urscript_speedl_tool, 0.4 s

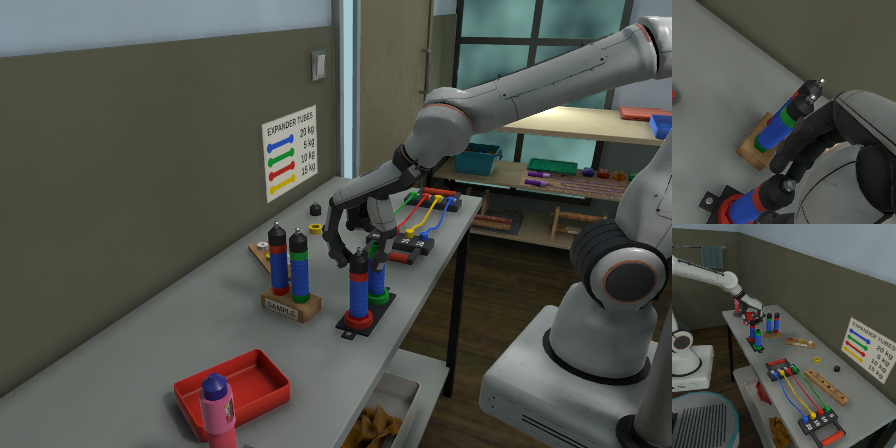R 39 425 799, 0 100 0, -88 0 47, 42, tips 21 35 177, 33 98 178, 8 98 177, -14 57 94, -30 56 85. Base. Camera 567, 0 41 91, 100 1 0

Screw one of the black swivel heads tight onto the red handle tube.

speedl(in_tool([-0.001, 0.000, -0.001, 0.00, -0.01, -0.72]), a=5)
rq_move(177)
set_thumb([0.000, 0.000, 0.000])
set_index([0.000, 0.000, 0.000])
set_middle([0.000, 0.000, 0.000])
set_ring([0.000, 0.000, 0.000])
set_little([0.000, 0.000, 0.000])
set_base([0.000, 0.000, 0.000])
